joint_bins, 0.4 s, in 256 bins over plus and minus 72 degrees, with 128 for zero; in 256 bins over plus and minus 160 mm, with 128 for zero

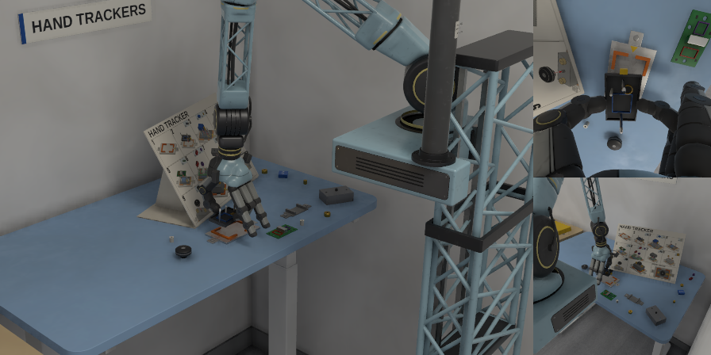R joints -29 48 -9 125 63 5 135, 551 174 910, 9 -1 -100, -99 -10 -9, 46, tips 0 -36 159, 30 107 171, 0 33 161, -30 107 171. Torso joints 693. Base. Camera -758 1565 1791, 60 -71 -38, -77 -64 0

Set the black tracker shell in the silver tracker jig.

123 136 115 122 126 147 142 52 128 128 128 128 128 128 128 128 128 128 128 128 128 128 128 128
